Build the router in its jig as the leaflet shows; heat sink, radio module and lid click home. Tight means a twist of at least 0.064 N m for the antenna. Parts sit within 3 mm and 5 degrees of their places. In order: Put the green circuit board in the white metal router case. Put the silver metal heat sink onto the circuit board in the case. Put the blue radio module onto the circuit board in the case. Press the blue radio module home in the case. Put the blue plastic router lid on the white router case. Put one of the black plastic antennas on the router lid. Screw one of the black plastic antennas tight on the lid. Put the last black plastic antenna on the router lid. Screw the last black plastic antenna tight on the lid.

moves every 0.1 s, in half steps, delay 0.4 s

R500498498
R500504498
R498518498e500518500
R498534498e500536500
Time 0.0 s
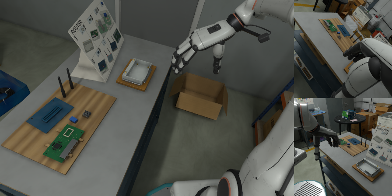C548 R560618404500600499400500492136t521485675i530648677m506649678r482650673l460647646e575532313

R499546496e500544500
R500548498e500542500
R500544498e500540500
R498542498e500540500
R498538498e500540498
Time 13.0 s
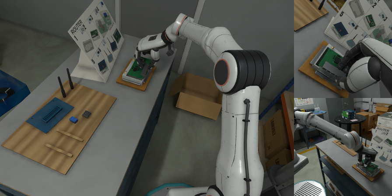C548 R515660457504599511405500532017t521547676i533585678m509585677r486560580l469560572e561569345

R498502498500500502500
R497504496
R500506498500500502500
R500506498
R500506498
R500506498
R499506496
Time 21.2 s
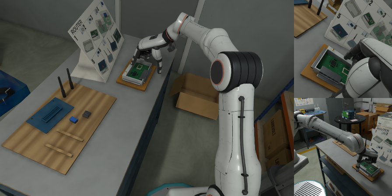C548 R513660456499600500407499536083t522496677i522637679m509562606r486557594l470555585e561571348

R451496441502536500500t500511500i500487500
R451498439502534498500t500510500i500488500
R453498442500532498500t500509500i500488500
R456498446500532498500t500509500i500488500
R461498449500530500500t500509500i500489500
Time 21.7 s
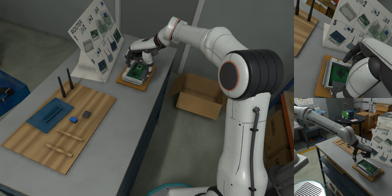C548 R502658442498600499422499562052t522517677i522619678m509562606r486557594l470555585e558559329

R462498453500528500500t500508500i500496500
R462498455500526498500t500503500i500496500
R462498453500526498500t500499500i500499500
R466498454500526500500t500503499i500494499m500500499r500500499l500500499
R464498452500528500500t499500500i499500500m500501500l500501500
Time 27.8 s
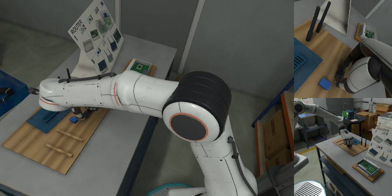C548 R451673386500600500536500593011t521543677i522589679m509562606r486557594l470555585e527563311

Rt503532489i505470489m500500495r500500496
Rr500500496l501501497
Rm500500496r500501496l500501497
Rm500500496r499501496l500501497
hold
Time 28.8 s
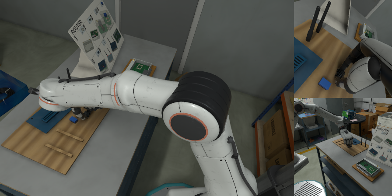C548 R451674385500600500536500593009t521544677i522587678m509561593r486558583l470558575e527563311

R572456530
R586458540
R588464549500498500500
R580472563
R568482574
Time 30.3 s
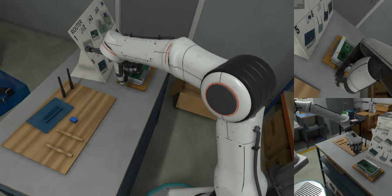C548 R491657431500600498534502594010t521545677i522587678m510564589r486560580l469559572e545559323

R512518538
R504518520
R499510506
R498502500502500500500
hold
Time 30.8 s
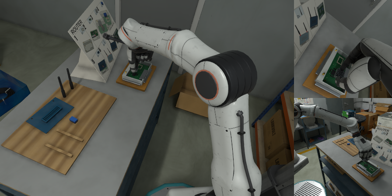C548 R501659453499600499533501594010t521545677i522587678m510564589r486560580l469559572e545565334

hold
hold
hold
R499498496
hold
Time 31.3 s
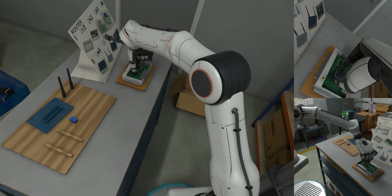C548 R501661454500600500533500594010t521545677i522587678m510564589r486560580l469559572e544566335

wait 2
R500498498
R500504498
R498508500
R498510500
R498508500500502500500
R498508498
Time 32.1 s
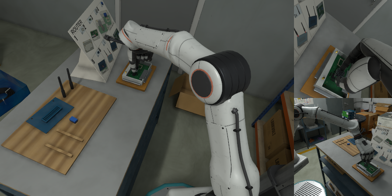C548 R501662454500600500533500594010t521545677i522587678m510564589r486560580l469559572e544566335

R498508500
R500510500
R502510498
R502508498
R500506498
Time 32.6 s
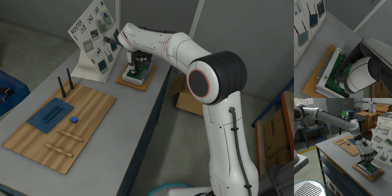C548 R500665455500600500534501594010t521545677i522587678m510564589r486560580l469559572e543568336

R500506498
R502504498
R502504500
R502504500
R500504498
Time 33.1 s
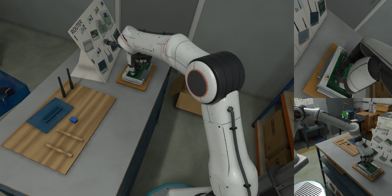C548 R500668455500600500534501594010t521545677i522587678m510564589r486560580l469559572e542568337

R500504498
R500506498
R500498498t505531489
hold
hold
hold
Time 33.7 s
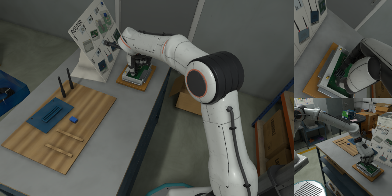C548 R500669455500600500534500594010t521545677i522587678m510564589r486560580l469559572e542569337

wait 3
R502502498
R502506498
R502508498
R502512498
R500514498
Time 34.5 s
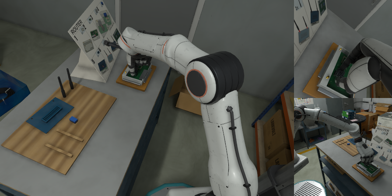C548 R500668455500600500534500594010t522545677i522587678m510564589r486560580l469559572e542568337

R502518498
R502520498
R502524498
R500526498
R500500500500500500500t503531489i506470488
R500498498
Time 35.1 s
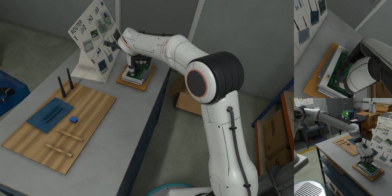C548 R500669455499600500534500594009t522545677i522587678m510564589r486560580l469559572e542569338

R500502498
hold
hold
hold
R498500498t501525492i501475491
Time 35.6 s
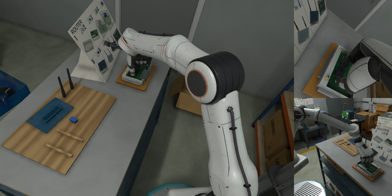C548 R501669455499600500534500594010t523544677i525587679m510564589r486560580l469559572e543568337

R498498498t500510497i500490497
Rt500499500i501500500
Ri501501500
Rt501499500i501501500
Rt500498500i500502500
R500496498t500495500i500505500m500499502r500499501l500499501
R502480498500502500500t499493500i498508499m500499508r500499502l501497504
R501462496t499496500i497506499m499499508r500498509l501497508
R487448478i497502500m499500509r500498506l500500506
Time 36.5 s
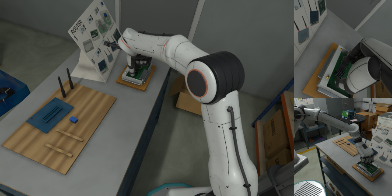C548 R500669455499600500534500594014t523542677i525590679m510564589r486560580l469559572e542568337

R471446457500502500500m499500508r500499504l501500503
R454462434i499499500m500499507r500500503l501500502
R443486420500504498500r500500503l501500502
R437500413m500500502r500500503l500500502
R435500411498504498500r500500503l500500503
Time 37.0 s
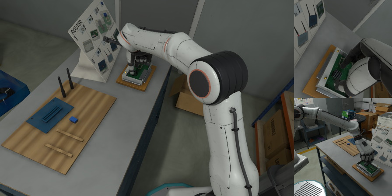C548 R498661452499600501535500594023t522536677i522598678m509562599r486558587l469557580e543565332

R439500412498504500500r500500503
R437500413498504500500m500500501
R437500413498504498500l501499501
R435500411498504498500r500499501
R437502413
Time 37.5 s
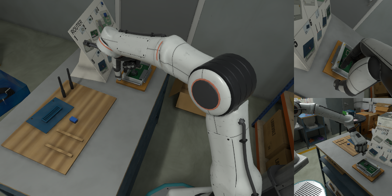C548 R482657431500600501538499592022t522536677i522597678m509562605r486558592l469556583e540561322

R439502412500502500500
R440506414500504500500
R438512415498504498500
R438522415498504498500
R440530416
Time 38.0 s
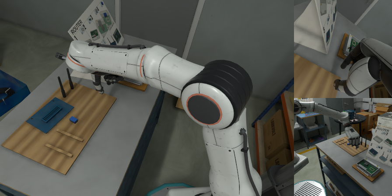C548 R465657407500600502541498591022t522536677i522597678m509561605r486557594l470555585e534560314

R448532427498502500500
R454530436498504500500
R466524452
R477516468
R493508485
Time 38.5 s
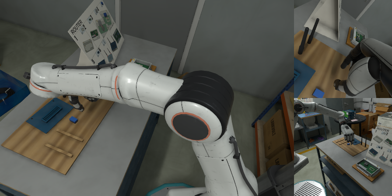C548 R449663385501600503544497590022t522536677i522597678m509561605r486557594l470555585e525564309

hold
hold
hold
hold
hold
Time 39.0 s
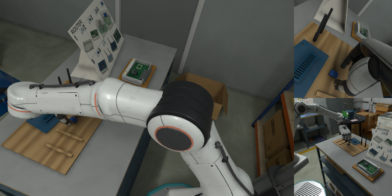C548 R442668375502600502546497589022t522536677i522597678m509561605r486557594l470555585e520566308

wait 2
R504496499
hold
R502498500
hold
R500500502
R498502502
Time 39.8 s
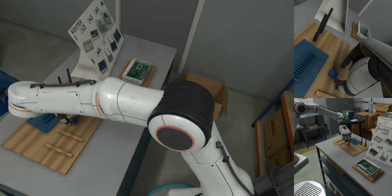C548 R442667376501600502546498589022t522536677i522597678m509561605r486557594l470555585e521566308

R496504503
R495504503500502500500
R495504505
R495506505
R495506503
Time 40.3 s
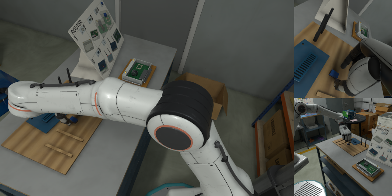C548 R441668376501600502546498589022t522536677i522597678m509561605r486557594l470555585e520567308

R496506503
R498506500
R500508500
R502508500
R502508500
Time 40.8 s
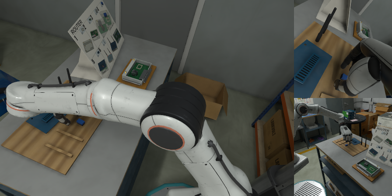C548 R439670377502600502546498589022t522536677i522597678m509561605r486557594l470555585e517569309

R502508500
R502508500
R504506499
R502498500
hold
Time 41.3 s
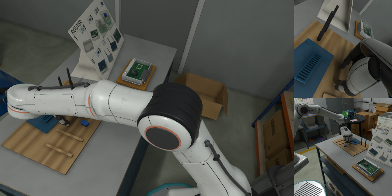C548 R439673377502600502546498589022t522536677i522597678m509561605r486557594l470555585e516570310

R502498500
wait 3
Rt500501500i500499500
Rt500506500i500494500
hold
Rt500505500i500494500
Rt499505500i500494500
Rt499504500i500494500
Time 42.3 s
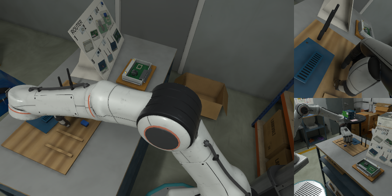C548 R439673378501600502546498589020t522538677i522596678m509561605r486557594l470555585e516570310

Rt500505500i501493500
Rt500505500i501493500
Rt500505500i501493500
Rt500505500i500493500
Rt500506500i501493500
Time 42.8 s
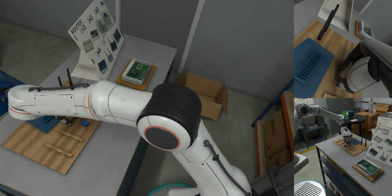C548 R439673378502600502546498589005t521546677i522584679m509561605r486557594l470555585e516570310

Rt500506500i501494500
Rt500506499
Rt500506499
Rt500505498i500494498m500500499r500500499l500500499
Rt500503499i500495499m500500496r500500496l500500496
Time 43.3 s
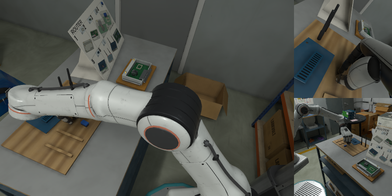C548 R439673378502600502546498589000t521554677i524575679m509561605r486557594l470555585e516570310

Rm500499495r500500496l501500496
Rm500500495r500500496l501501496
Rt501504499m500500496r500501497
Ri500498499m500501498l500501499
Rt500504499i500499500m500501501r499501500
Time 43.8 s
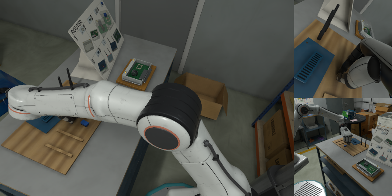C548 R439674378502600502546498589000t521555677i524572678m509561601r486557590l470555581e516570310

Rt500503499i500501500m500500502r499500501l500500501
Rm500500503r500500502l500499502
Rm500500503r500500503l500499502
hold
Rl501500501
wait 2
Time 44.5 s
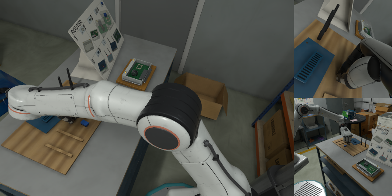C548 R439673378502600502546498589000t521554677i524571678m509562601r486557590l470556581e516570310

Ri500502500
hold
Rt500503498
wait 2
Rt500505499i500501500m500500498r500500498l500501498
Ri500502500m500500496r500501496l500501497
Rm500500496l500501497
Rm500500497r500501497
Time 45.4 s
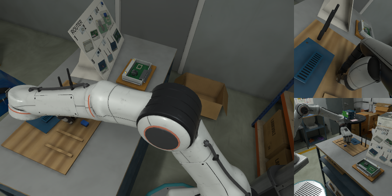C548 R439674378502600502546498589000t521553676i524570677m509562602r486557591l470556582e516570310

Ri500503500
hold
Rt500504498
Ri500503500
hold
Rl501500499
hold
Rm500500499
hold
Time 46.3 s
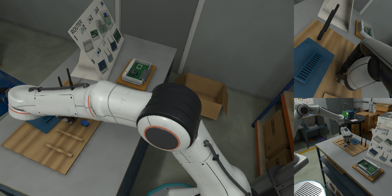C548 R439674378502600502546498589000t521553676i525570677m509562598r486558587l470557578e516570310

hold
Rt500504499i500504501
hold
Ri500504500
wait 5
R504484497t500503498i500504500
R504470497t500498499i499512502m500500502r500500501l500500501
R509466496t499487500i498521502m500500506r500500503l500499502
R517474494500502500500t500480500i498526501m500500508r499501505l500500504
R525484493t500483501i497523500m500500506l500500504
R531492490t500492500i498512499r500500503
R536500487500502500500l500499502
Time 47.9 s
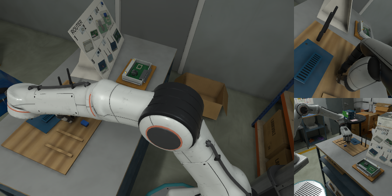C548 R439669377501600502546498589000t521552675i525574679m509562598r486558587l470557579e518568309

R536500487t500501500r500499501l501499501
R534498489r500499501l501499501
R534498489500502500500r500499501
R531500490t500501501r500499501
R527500490
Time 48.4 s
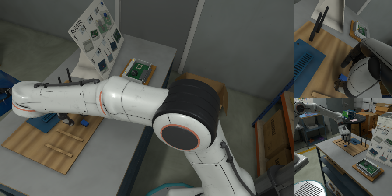C548 R447667375501600502548498588026t521533676i522600679m509562605r486559592l469556584e524563306

R515498495t500501500
R506498499
hold
hold
Rt500501500
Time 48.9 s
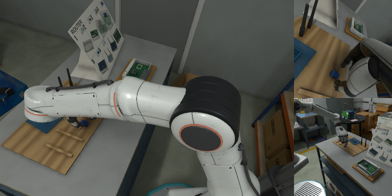C548 R454667372500600502548498587025t521535677i522600679m509562605r486557594l470555584e530560305

R498500500
R494502501
R495504503502498500500
R495504503
R495506503500498500500
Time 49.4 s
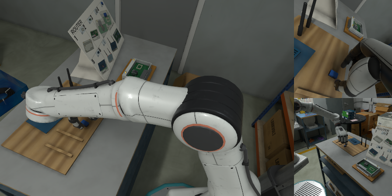C548 R454668372501600502549498587024t521536676i522600679m509562605r486557594l470555584e529560305

R495506503
R496508503
R498508500
R500508500
R500508500
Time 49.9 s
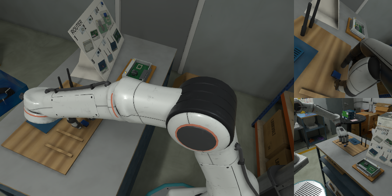C548 R452669373501600503547497588023t521536676i522600679m509562605r486557594l470555584e527561306

R502508500
R502508500
R502508500
R502508500
R502506500
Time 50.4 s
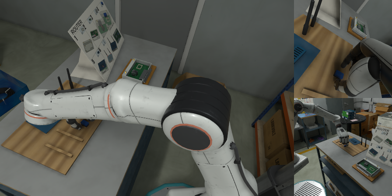C548 R451672374501600503547497588023t521536676i522600679m509562605r486557594l470555584e526562306

R502498500
hold
hold
hold
hold
Rt501500501
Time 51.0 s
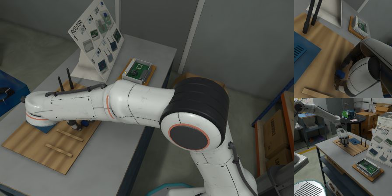C548 R451673374501600503547497588023t521537677i522600679m509562605r486557594l470555584e525563306

Ri499500500
Rt500504500i499496500
Rt500505500
Rt500506500i500495500
Rt500505500i500495500
Rt500505500i500495500
Rt500505500i500495500
Rt500505500i500495500
Rt500506500i501495500
Rt500506500i501495500
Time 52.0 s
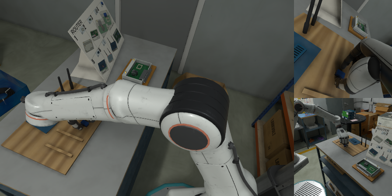C548 R451673374501600503547497588014t521543677i522594679m509562605r486557594l470555584e525563306

Rt500506500i501495500
Rt500503499
Rt501507497i501493497m500500499r500500499
Rt501513495i502487495m500500496r500500496l501501497
Rt502519494i503482493m500500495l501501496
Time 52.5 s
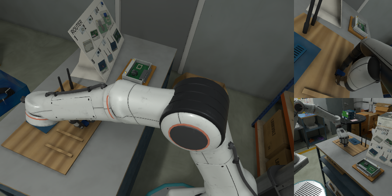C548 R451673374501600503547497588004t521550677i523587679m509562605r486557594l470555584e525563306

Ri502482494m500500495r500500496
Rm500500496r500500496l501501496
Rm500500496r500500496
Ri503482494m500500496r500501496l500501497
Rm500500496r500501496l500501497
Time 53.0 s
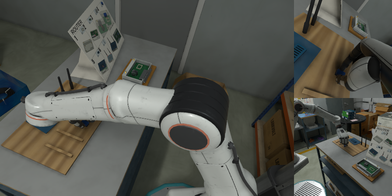C548 R451674374501600503547497588001t521551676i523585678m509562601r486557590l470556581e525563306

Ri503481494m500500496r500501496l500501497
R502496500m500500496r500501496l500501497
R502482500500498500500m500500496l500501497
R504462501m500501497r499502498l500501498
R517450521500488500500
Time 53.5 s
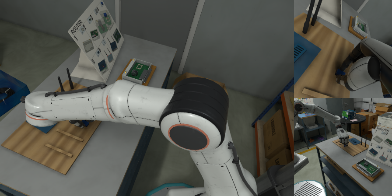C548 R451674374501600503547497588001t521552677i523585678m509562595r486558584l470558576e525563306

R530448547500476500500
R539450563500468500500m500501499r500502499
R543452569500464500500
R545456572502462500500
R546460574502462502500
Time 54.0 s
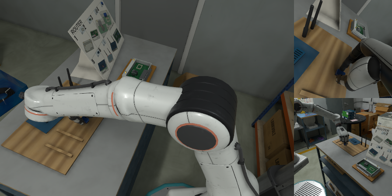C548 R453666377501600503541497591002t521551677i522585678m509564590r486560580l469559573e532559306

R545468572502462502500
R545476572502462502500
R545488572502462502500
R543494571502464502500
R543498569502466502500
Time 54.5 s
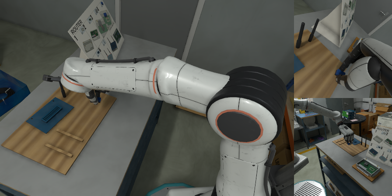C548 R465654396501600502508498600002t521551677i522585678m509564589r486561580l469559572e547553306

R542496567502466502500
R539496563502468502500
R536498558502470502500
R534500554500472502500
R534498556500472502500
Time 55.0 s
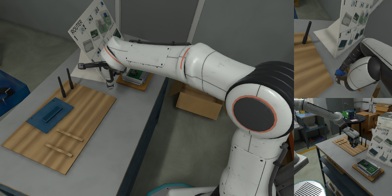C548 R476652416500600502473498596002t521551677i522585678m509564589r486561580l469559572e553553310

R534498554502474502500
R534500554502472502500
R537502560500470502500
R538504566500466502500
R541510569500464502500
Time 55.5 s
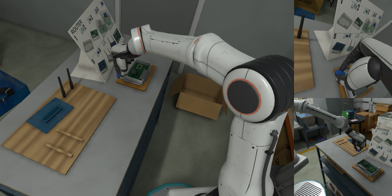C548 R485652432500600502447498585002t521551677i522585678m509564589r486561580l469559572e554556320

R541516569500464502500
R543522571500464502500
R543524571500464502500
R540524565498466502500
R534522556498470502500
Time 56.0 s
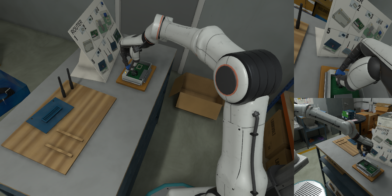C548 R496654449499600502423498564002t521551677i522585678m509564589r486561580l469559572e556565338

R527516541500478502500
R518510527500486502500
R506504511
R502502502
R500498498502500500500
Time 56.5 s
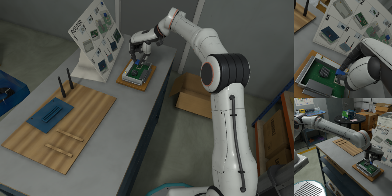C548 R506660467498600501407498537002t521551677i522585678m509564589r486561580l469559572e558584359

hold
hold
hold
hold
hold
